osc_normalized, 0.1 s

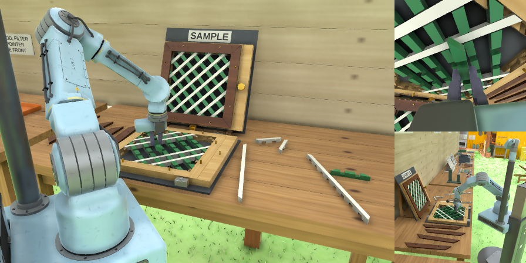R 362 362 73, 4 13 -99, -98 22 -1, 15. Base. Camera -24 -606 524, 45 81 -37, 87 -49 0

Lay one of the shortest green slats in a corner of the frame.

[-0.149, 0.053, -0.001, -0.007, 0.008, 0.055, 1.00, 0.000, 0.000, 0.000]
